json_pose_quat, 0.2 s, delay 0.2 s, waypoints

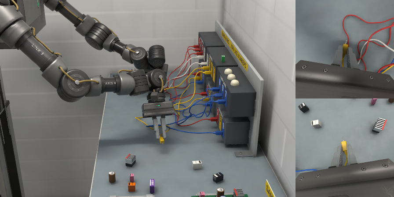R 626 -287 71, 11 -56 -82, -98 -19 0, 13. L 604 277 68, -6 61 -79, 99 -8 -14, 13. Base. Camera 610 -1616 813, -2 91 -41, 100 1 -2
{"right": {"position": [0.626, -0.287, 0.071], "rotation": [0.189, 0.735, -0.608, 0.231], "gripper": 0.013}, "left": {"position": [0.604, 0.277, 0.068], "rotation": [0.261, -0.710, -0.626, -0.188], "gripper": 0.013}, "base": [0.000, 0.000, 0.000]}

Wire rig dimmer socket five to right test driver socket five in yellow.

{"right": {"position": [0.625, -0.285, 0.085], "rotation": [0.173, 0.783, -0.544, 0.249], "gripper": 0.000}, "left": {"position": [0.605, 0.275, 0.077], "rotation": [0.252, -0.757, -0.563, -0.216], "gripper": 0.000}, "base": [0.000, 0.000, 0.001]}
